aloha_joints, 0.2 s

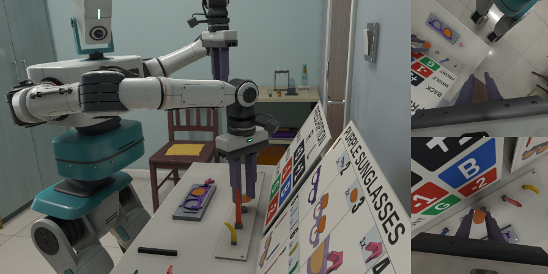R joints 100 18 -104 72 -78 82 82, 547 -92 42, 0 0 -100, -49 -87 0, 34. L joints 115 42 -76 101 -64 115 -57, 388 191 271, 0 0 -100, -82 57 0, 29. Torso joints 314. Base. Camera 784 -831 438, -39 87 -29, 92 39 -6
[2.000, 0.725, -1.319, 1.766, -1.115, 2.008, -0.989, 0.23, 1.741, 0.306, -1.816, 1.250, -1.353, 1.438, 1.426, 0.27, 0.314, 0.000, 0.000, 0.000]

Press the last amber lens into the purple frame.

[2.000, 0.725, -1.319, 1.766, -1.114, 2.009, -0.989, 0.23, 1.756, 0.307, -1.830, 1.258, -1.339, 1.432, 1.776, 0.24, 0.314, 0.000, 0.000, 0.000]
